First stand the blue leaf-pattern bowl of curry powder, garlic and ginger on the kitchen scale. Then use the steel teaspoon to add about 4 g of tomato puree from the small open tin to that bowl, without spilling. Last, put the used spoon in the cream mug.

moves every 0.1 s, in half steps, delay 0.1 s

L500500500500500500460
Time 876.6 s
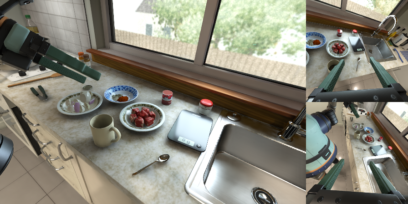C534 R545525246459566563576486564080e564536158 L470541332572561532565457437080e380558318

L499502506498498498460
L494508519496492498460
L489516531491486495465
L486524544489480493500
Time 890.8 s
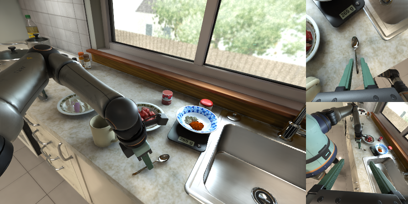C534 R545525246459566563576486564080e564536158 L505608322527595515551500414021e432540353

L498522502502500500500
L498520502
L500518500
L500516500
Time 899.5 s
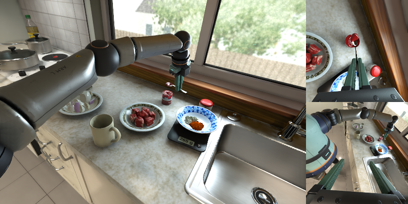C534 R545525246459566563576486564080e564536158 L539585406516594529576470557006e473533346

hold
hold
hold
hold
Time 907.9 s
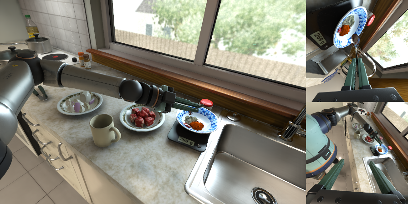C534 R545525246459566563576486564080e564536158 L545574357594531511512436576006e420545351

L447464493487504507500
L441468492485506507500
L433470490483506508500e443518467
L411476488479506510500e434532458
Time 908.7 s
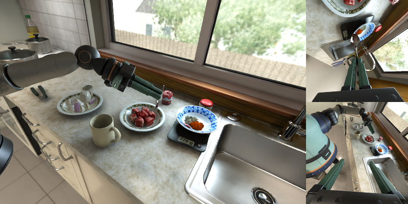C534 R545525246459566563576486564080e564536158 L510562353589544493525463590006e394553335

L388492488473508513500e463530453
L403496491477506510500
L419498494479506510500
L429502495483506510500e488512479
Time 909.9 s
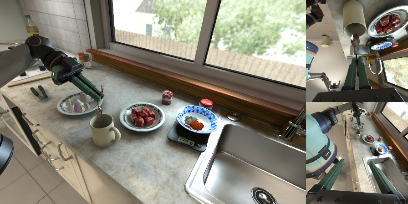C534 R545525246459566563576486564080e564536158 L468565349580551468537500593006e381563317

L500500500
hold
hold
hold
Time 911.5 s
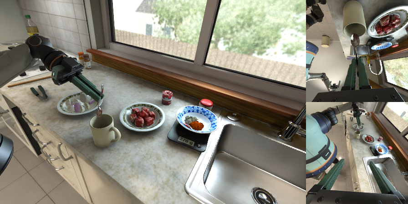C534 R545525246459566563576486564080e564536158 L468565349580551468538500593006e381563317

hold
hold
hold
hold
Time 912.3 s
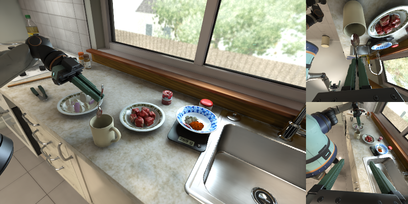C534 R545525246459566563576486564080e564536158 L468565349580551468538500593006e381563317

hold
hold
hold
hold
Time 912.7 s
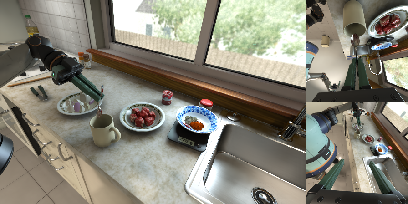C534 R545525246459566563576486564080e564536158 L468565349580551468538500593006e381563317

hold
hold
hold
hold
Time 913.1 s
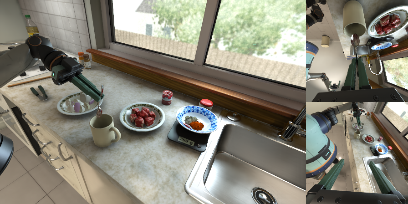C534 R545525246459566563576486564080e564536158 L468565349580551468538500593006e381563317

hold
hold
hold
hold
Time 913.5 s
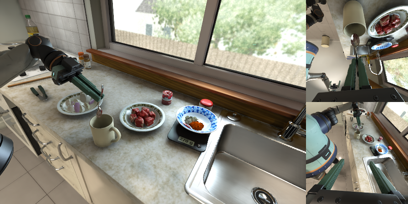C534 R545525246459566563576486564080e564536158 L468565349580551468538500593006e381563317

hold
hold
hold
hold
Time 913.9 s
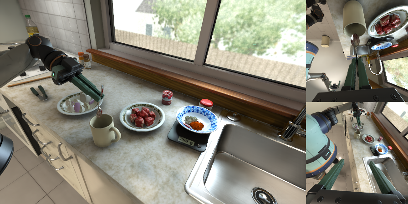C534 R545525246459566563576486564080e564536158 L468565349580551468538500593006e381563317

hold
hold
hold
hold
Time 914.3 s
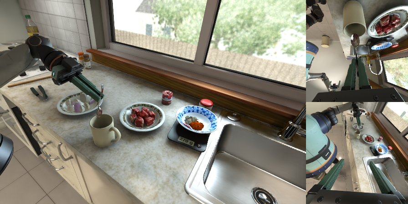C534 R545525246459566563576486564080e564536158 L468565349580551468538500593006e381563317

hold
hold
hold
hold
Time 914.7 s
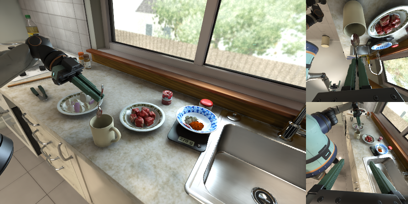C534 R545525246459566563576486564080e564536158 L468565349580551468538500593006e381563317

hold
L500502500
L502514500500500502500
L502530500500500504500
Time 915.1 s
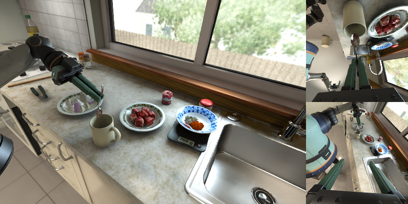C534 R545525246459566563576486564080e564536158 L468565349580551468537500593006e381563317

L502548500503500506500
L502560500503500506500
L500564500503500508500
L500562500503500508500e499510492
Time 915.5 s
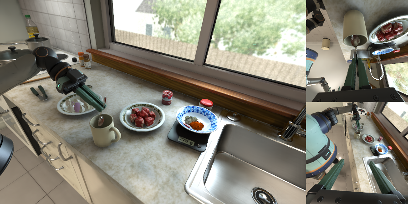C534 R545525246459566563576486564080e564536158 L468576349578555468538500593006e380564315

L498556500503500506500
L498546500503500506500
L498534500
L500524500502500502500
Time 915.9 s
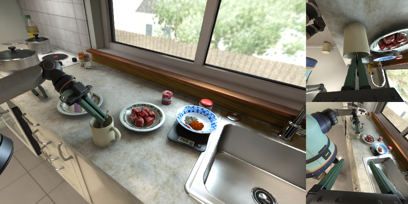C534 R545525246459566563576486564080e564536158 L468588349575559469538500593006e380565313

L500520502
L500518500
L500510500
hold
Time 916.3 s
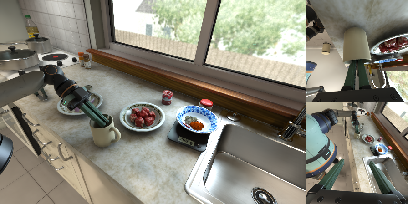C534 R545525246459566563576486564080e564536158 L468592349575559470538500593006e379566313

hold
hold
hold
L500500500500500502511
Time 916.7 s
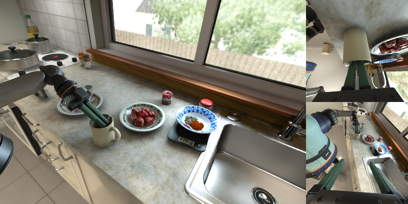C534 R545525246459566563576486564080e564536158 L468592349575559470538500593006e379566312

hold
L500500500
hold
hold
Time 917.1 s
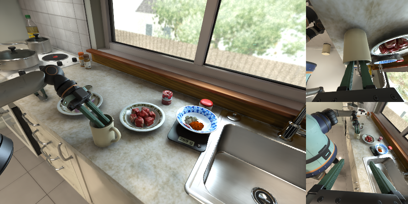C534 R545525246459566563576486564080e564536158 L468592349574560470538500593017e379566313

hold
hold
L496492502
L488478505500500498500
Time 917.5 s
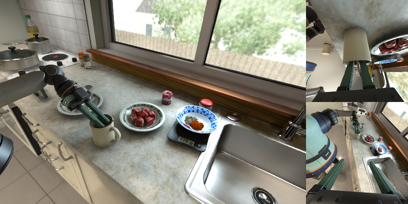C534 R545525246459566563576486564080e564536158 L468592349574560470538500593017e379566313

L481464508
L477458508
L469452511
L461446516500500500533
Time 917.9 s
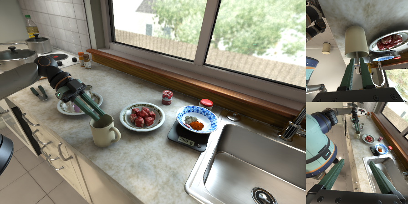C534 R545525246459566563576486564080e564536158 L463584351575559470537500593017e379564313

L454442518e501492506
L448444521498500500500
L454454518
L467468513
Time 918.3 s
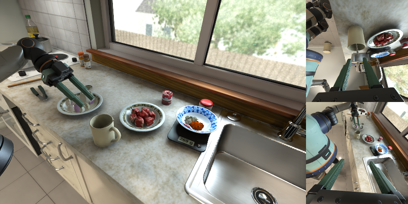C534 R545525246459566563576486564080e564536158 L453572356575559470537500593040e379562314

L481482508
L492494503
hold
hold
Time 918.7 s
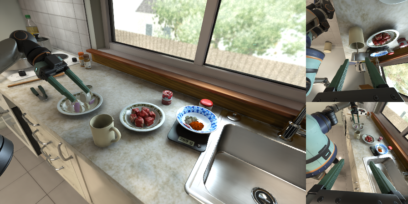C534 R545525246459566563576486564080e564536158 L449568357575559470537500593050e379560315

hold
hold
hold
hold
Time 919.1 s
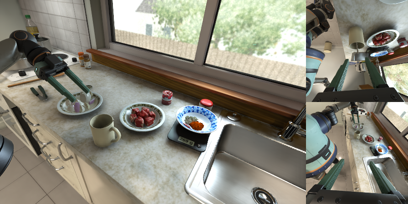C534 R545525246459566563576486564080e564536158 L449568357575559470537500593050e379560315

hold
hold
hold
hold
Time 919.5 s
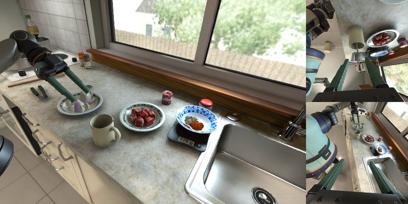C534 R545525246459566563576486564080e564536158 L449568357575559470537500593050e379560315

hold
hold
hold
hold
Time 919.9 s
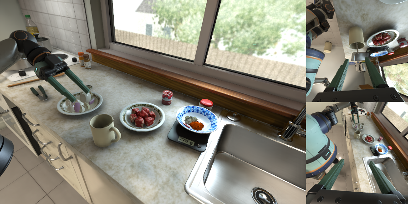C534 R545525246459566563576486564080e564536158 L449568357575559470537500593050e379560315

hold
hold
hold
hold
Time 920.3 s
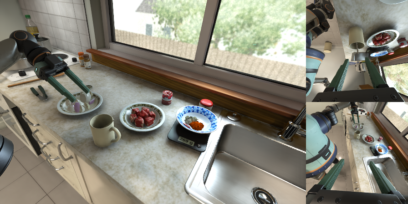C534 R545525246459566563576486564080e564536158 L449568357575559470537500593050e379560315

hold
hold
hold
hold
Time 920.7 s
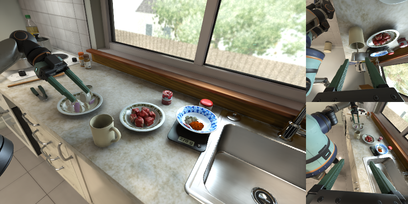C534 R545525246459566563576486564080e564536158 L449568357575559470537500593050e379560315

done
